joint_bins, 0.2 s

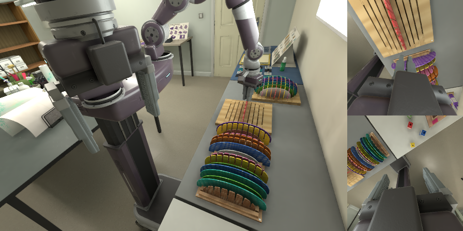R joints 35 -3 9 120 0 55 -10, 291 -352 476, -1 0 -100, -43 -90 0, 94. L joints 11 46 25 87 -2 21 48, 465 270 184, 1 2 -100, 83 -55 0, 10. Torso joints 944. Base. Camera 451 -490 613, -39 72 -58, 91 39 -13

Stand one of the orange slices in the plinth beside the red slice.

128 128 128 128 128 128 128 255 105 123 131 134 129 122 101 26 128 128 128 128
